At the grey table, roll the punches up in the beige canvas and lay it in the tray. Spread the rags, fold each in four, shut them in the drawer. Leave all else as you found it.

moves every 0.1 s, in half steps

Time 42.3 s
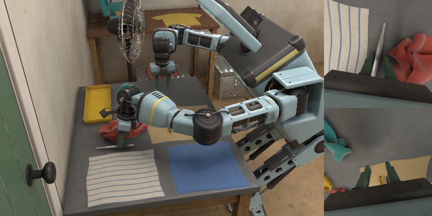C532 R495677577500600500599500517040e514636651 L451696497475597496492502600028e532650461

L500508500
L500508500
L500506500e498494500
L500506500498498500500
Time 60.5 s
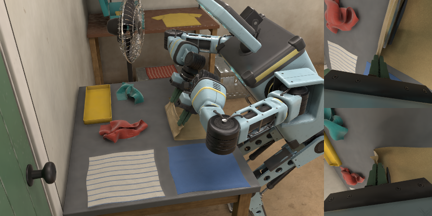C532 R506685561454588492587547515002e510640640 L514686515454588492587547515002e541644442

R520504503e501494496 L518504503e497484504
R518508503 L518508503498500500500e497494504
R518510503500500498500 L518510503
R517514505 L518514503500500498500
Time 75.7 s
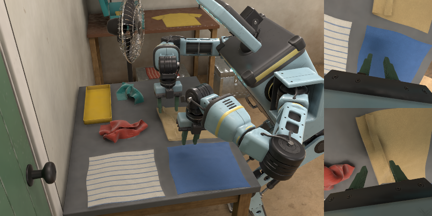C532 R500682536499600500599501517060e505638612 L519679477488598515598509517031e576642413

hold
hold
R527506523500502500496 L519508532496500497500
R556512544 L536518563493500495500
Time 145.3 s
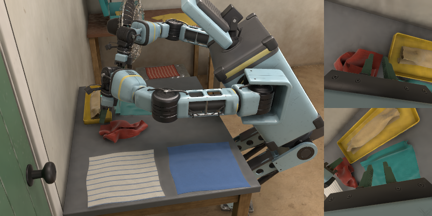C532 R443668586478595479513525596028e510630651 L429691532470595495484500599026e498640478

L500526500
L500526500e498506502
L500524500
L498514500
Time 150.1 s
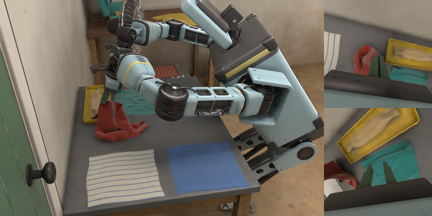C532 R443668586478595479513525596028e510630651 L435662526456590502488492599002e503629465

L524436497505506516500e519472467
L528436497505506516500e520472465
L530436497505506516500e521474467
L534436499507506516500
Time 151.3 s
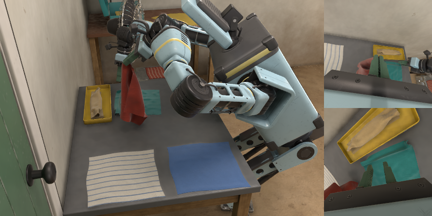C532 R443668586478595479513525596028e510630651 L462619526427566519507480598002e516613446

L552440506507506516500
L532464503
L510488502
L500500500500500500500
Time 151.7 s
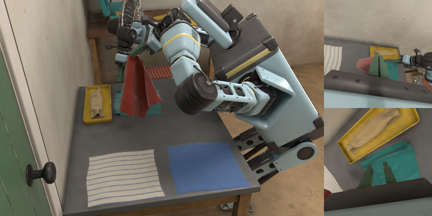C532 R443668586478595479513525596028e510630651 L468613527424561522510478597002e519610445

hold
L500500500
hold
hold
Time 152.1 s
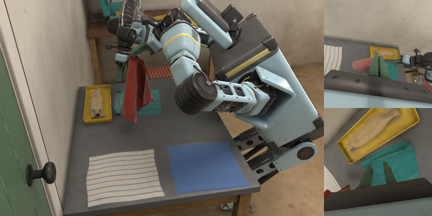C532 R443668586478595479513525596028e510630651 L468613527424561522510478597002e519610445

hold
hold
hold
hold
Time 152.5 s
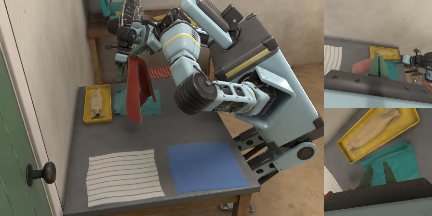C532 R443668586478595479513525596028e510630651 L468613526424561522510478597002e519610445

hold
hold
hold
hold
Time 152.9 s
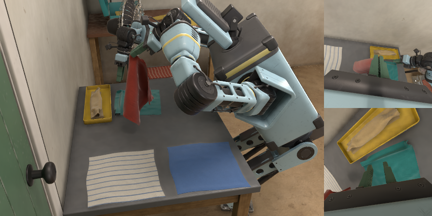C532 R443668586478595479513525596028e510630651 L468613527424561522510478597002e519610445

hold
hold
hold
hold
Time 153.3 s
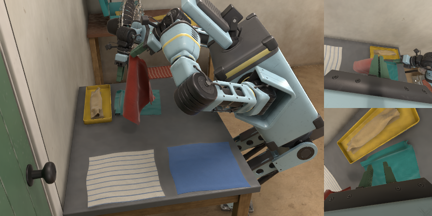C532 R443668586478595479513525596028e510630651 L468613527424561522510478597002e519610445

hold
hold
hold
hold
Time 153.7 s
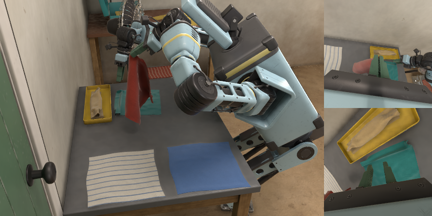C532 R443668586478595479513525596028e510630651 L468613527424561522510478597002e519610445

hold
R508498492494508490500
R517498485487516481503
R521498483485518479500
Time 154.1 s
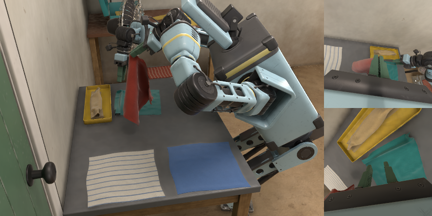C532 R445668584485595474523529593031e509630650 L468613526424561522510478597002e519610445

R521498483485518479500
R521498483485518477500
R519498485485518477500
R519500485485518479500
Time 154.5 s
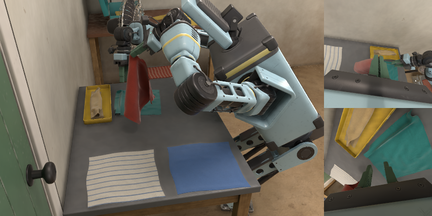C532 R450667580497593465541534585031e509632649 L468613526424561522510478597002e519610445

R519498483485518479503
R521498483485518479500
R521498483485518479500
R521498485485520477500
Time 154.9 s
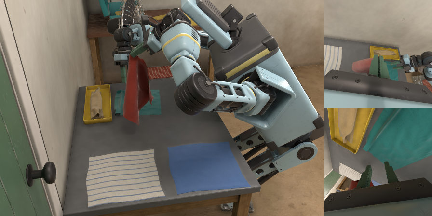C532 R454667577506589454558535574034e509635650 L468613527424561522510478597002e519610445

R519498485485518477500
R519500485485518479500
R519498485483520479504
R521498483483518479500
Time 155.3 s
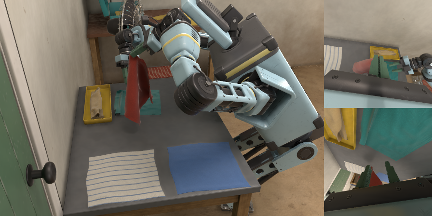C532 R459667573513580442573532560038e510639653 L468613527424561522510478597002e519610445

R521498483485518479500
R519498483485518479500
R519498485485518479500
R521498485485518477500
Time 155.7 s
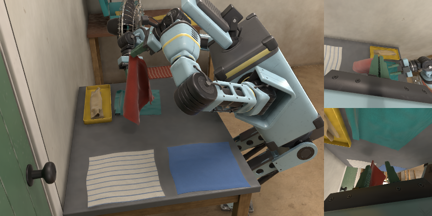C532 R463666570517571431585524546038e511643656 L468613526424561522510478597002e519610445

R521498485485518477503
R521498483485518479500e513514521
R519498483485518479500
R519498485485518479500
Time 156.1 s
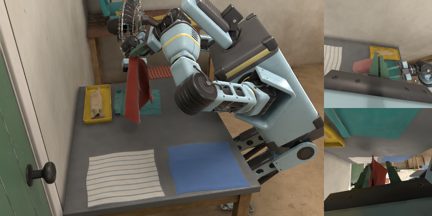C532 R468666566518559421594513531041e514647660 L468613526424561522510478597002e519610445

R519500485485518479500
R521498483485520479500
R519498483485518479503
R512498491489510486500
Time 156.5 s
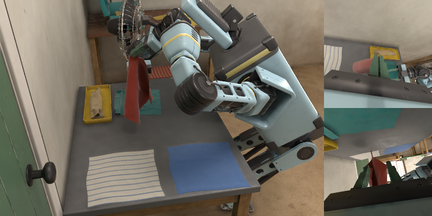C532 R472666563515548413598501517044e517652665 L468613527424561522510478597002e519610445

hold
hold
hold
hold
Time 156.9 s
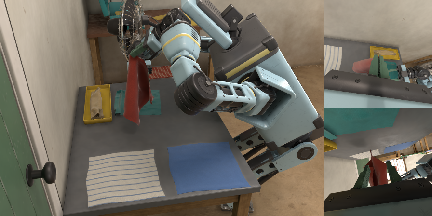C532 R472665563515547413599500517044e518653665 L468613526424561522510478597002e519610445

hold
hold
hold
L518514501502502496500
L536528500506504490500
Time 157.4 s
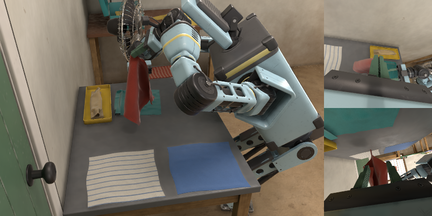C532 R472665563515547413599500517044e518653665 L469614527425562522510477597002e519611444

L536532498507504488500
L528534497507504488500
L518538497505504488500
L512540497505504486500
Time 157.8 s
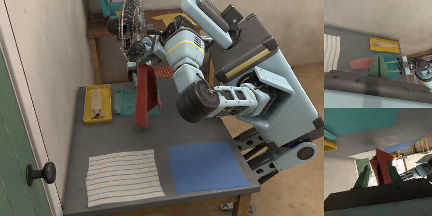C532 R472665563515547413599500517044e518653665 L476622526431567528511472595002e521615440

L506540500507504486500e505520484
L500542498505504488500
L492544496502502492500
L480548497498498494500
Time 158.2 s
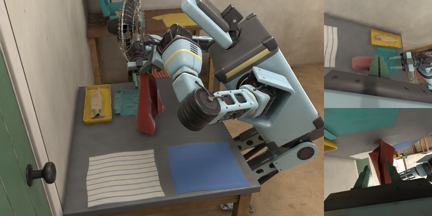C532 R472665563515547413599500517044e518653665 L476631526438572532510468594002e521620437

L464552494494496496500
L450554492494494496500
L439556489494494496500
L433556489494496496500e486520511
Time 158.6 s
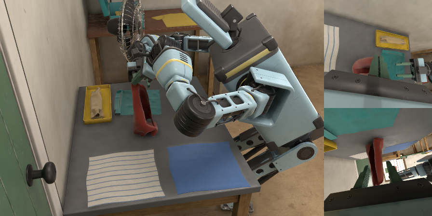C532 R472665563515547413599500517044e518653665 L466643524440575526506471596002e518625439

L431556489494496496500
L435554489494494496500
L439554489494494496500
L441554489492494496500
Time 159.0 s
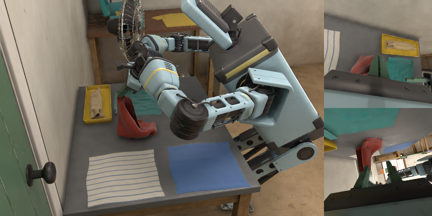C532 R472665563515547413599500517044e517653665 L451655522441578520501476597002e514630442

L441554489492494496500
L442552491490494496500e479512529
L440552491490494496500e479510531
L439552489492492498500e479516531
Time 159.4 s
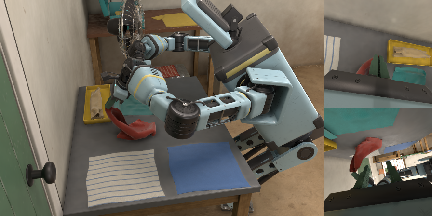C532 R472665563515547413599500517044e518652665 L438667519443582512496483598002e510634449

L439554489492492498500e479520533
L442550491492494496500e478516539
L464528494
hold
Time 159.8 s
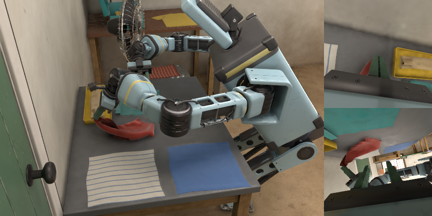C532 R472666563515547413599500517044e518653665 L426677517445583505491488599002e506637455

L500498500
hold
L500500500
hold
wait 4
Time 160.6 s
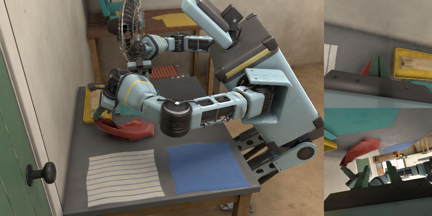C532 R472665563515547413599500517044e518653665 L426677517445583505491488599002e506637455

R506498500503496514500 L512472503506492500500
R514498499507494526500 L522446505512484499500
R518496499507492530500 L526436507514482499500
R518496497507492530500 L526438507516484497500
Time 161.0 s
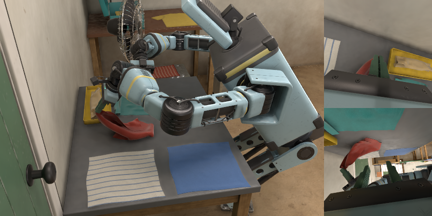C532 R474665563511552415597515521044e519651667 L430667518444583506482481597002e506634454

R514496497507492530500 L524442507516484497500e506470496
R514498497507492530500 L522446507516484497500
R514498499507490530500 L520446505516482499500
R512498497507490530500 L520450505516482499500
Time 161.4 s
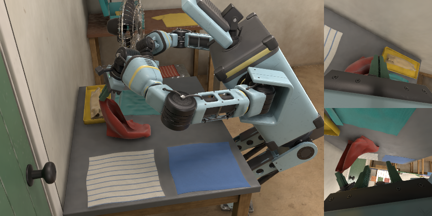C532 R478665562503558419589535529044e520648669 L435655520444583509470469590002e508629453

R510498498507492530500 L518454505514484497500
R510498498507492530500 L516458505514484497500
R508498498511492530500e502476506 L514462505514484499500
R506498496515492527500 L512464505514484499500
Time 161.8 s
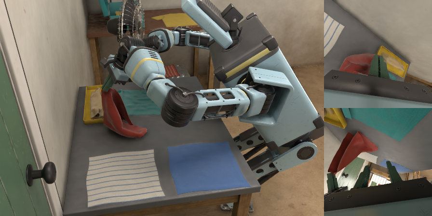C532 R480664562494564423577552537044e521645670 L439645521444582511459461582002e508626453

R506498496517492525500 L512466503514484499500
R506500496517492527500 L512466503514484499500e504478502
R508498496517492527500 L512468505512484499500e504480502
R508498498517492527500 L512468505512484497500
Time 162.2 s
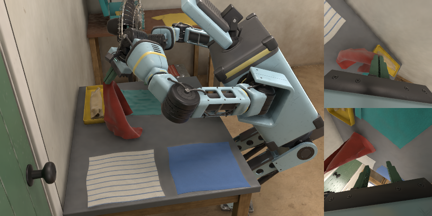C532 R481664561484571431562561549044e519639669 L442638522443581513449453572002e509622453

R506498498517492527500 L510468506514484497500
R506500496517492527500 L510468504514484499500
R504498494519492527500 L512468503512484499500
R504498496519492527500 L512468505512484499500
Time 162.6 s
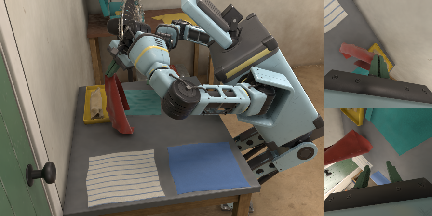C532 R482664560473575440545565561044e518634666 L444631523443581514440447560002e509619454

R506498498517492527500 L510470506514484499500
R506500496517492527500e495472488 L508472506514484499500
R504500494517492527500 L508474504512484499500
R504498496517492527500 L510474504512484499500e504482504
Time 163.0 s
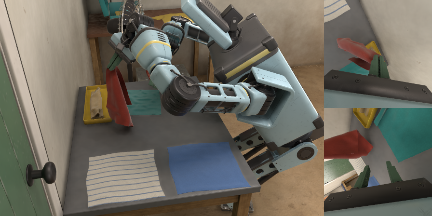C532 R483663559460576448528564572044e517629663 L446624524441580514433442547002e509617456

R506498496517492527500 L510474504514484499500
R506500496517492527500 L508476504514484499500
R504500496517492527500 L506478504514484497500
R504498496517492527500 L506480506512484497500
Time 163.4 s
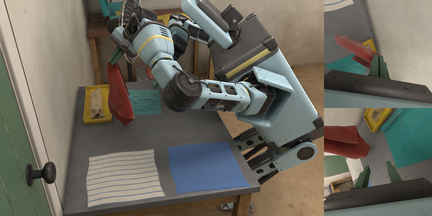C532 R485663558447572455510558581044e515625660 L448619525440579516427439532002e510614456

R502498496517492527500 L506482504512484499500
R502498494517492527500 L506484504512484499500
R504500494517492527500 L504484502514484499500
R504500494517492527500 L504486504514484499500
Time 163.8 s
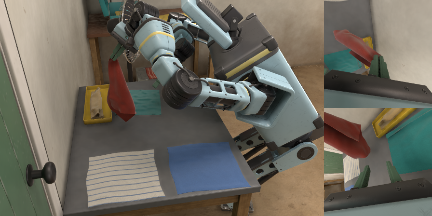C532 R485663557435565461494547588044e513622655 L450615525439578516424437517002e510613457

R502500496517492527500 L504488504514484499500
R502500494517492527500 L502492504512484499500
R502500494517492527500e493484470 L500494502512484499500
R502500494515492525500 L500496502512484499500
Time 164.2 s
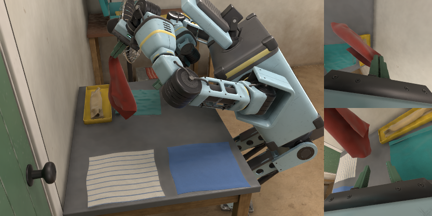C532 R486663555425555465480532593044e512619649 L450613526438577516422437501002e510612458

R502500498511496516500
R500500500 L500500502502498500500
R498500500500500500500
hold
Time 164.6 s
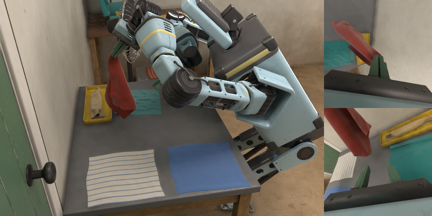C532 R486663555421551466476526594044e511618647 L450613526437576516422437496002e510612458

hold
hold
hold
hold
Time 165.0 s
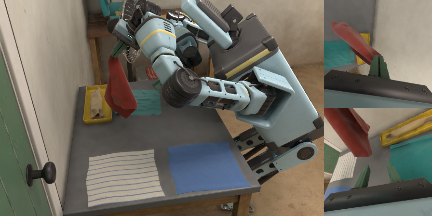C532 R486663555422551465476526593044e511618648 L450613526437576516422437496002e510612458

hold
hold
hold
hold
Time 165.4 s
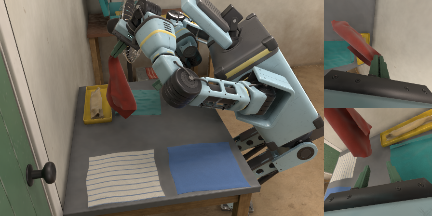C532 R486663555422551465476526593044e511619648 L450613526437576516422437496002e510612458

hold
hold
hold
hold
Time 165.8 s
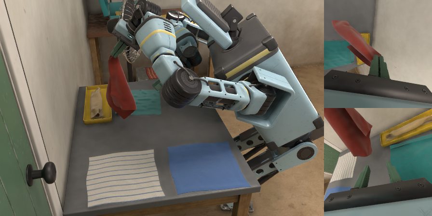C532 R486663555422551465476526593044e511619648 L450613526437576516422437496002e510612458

hold
hold
hold
hold
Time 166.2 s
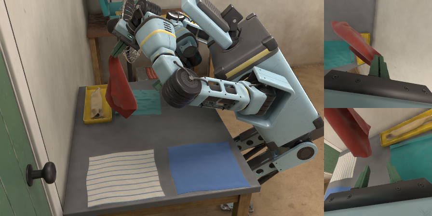C532 R486663555422551465476526593044e511619648 L450613526437576516422437496002e510612458

hold
R473488489506500502497
R447476480512500503500
R439474477514500503496
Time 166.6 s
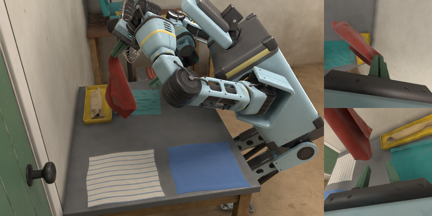C532 R480660553421552468476521595041e511616645 L450613526437576516422437496002e510612458

R441478479514502503500
R447484480514502503500
R449486482512500503496
R451490484512500503500e499482474
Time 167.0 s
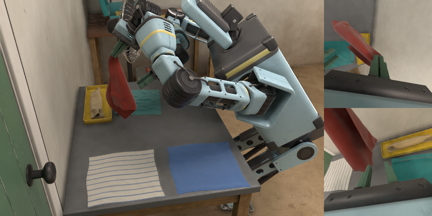C532 R468656548419553474476511597034e510613639 L450613526437576516422437496002e510612458

R457496486512500503500e499484470
R461498488508500504500e495500478
R464502490e493510486
R466506492
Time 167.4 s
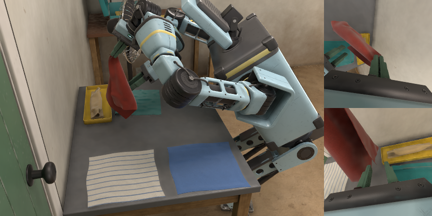C532 R460656546418553478476504597034e509612633 L450613526437576516422437496002e510613458

R468512491
R472516493
R476516495
R486510497
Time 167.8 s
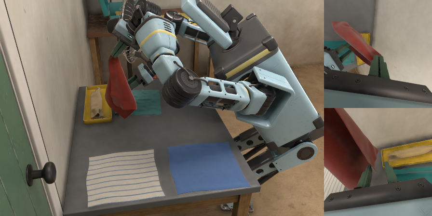C532 R452659544418553477476504597034e508615631 L450613526437576516422437496002e510612458

hold
hold
hold
hold
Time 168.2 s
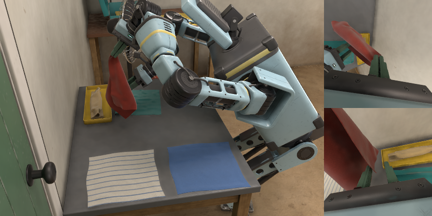C532 R452659544418553477476504597034e507616631 L450613526437576516422437496002e510612458

hold
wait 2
R500500500500500500496
hold
R500500498500500500496
